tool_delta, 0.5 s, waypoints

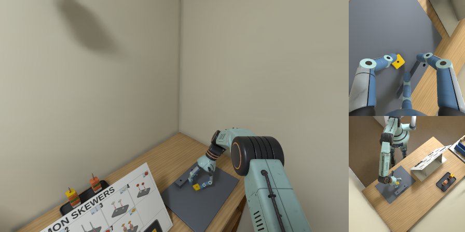R 111 675 567, -45 87 -23, -78 -25 57, 50, tips 0 -33 147, 28 16 147, -29 17 147. Base. Camera 738, 0 47 88, 100 0 0

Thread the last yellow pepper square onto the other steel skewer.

R487491528501501498499t500500500i500500500m500500500
